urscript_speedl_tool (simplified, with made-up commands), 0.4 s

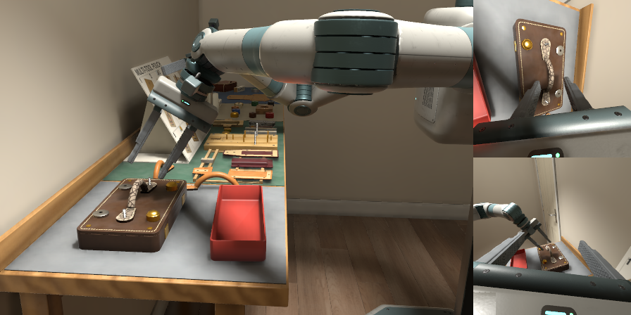R -121 115 1198, -35 7 -93, -90 26 35, 128. L -176 281 883, -52 85 -1, -85 -52 -9, 56. Base. Camera 398, 0 29 96, 100 0 0

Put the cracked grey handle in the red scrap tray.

right: speedl(in_tool([0.000, 0.001, 0.000, 0.00, 0.00, 0.00]), a=5)
right: rq_move(0)
left: speedl(in_tool([0.003, -0.001, 0.007, -0.05, 0.00, 0.12]), a=5)
left: rq_move(144)
set_base([0.000, 0.000, 0.000])
